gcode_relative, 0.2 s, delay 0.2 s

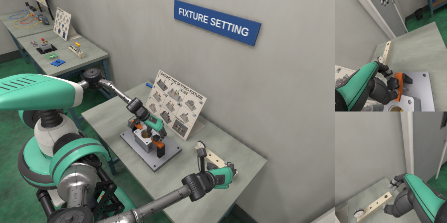R 437 -526 288, 59 49 -64, 64 -77 1, 44, tips 15 17 124, 24 76 125, 7 77 125, -10 40 66, -21 39 59. L 413 -166 154, 1 1 -100, -55 83 0, 31, tips 16 -24 124, 24 -70 125, 6 -70 126, -10 -42 56, -22 -42 52. Base. Camera 8 -691 963, 50 53 -68, 73 -68 0

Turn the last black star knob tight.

T1 G91 G1 X0.0 Y0.0 Z0.0 A0.0 B0.0 C0.0 S44.6
T2 G91 G1 X0.1 Y0.2 Z-0.9 A0.6 B0.0 C-20.3 S16.6
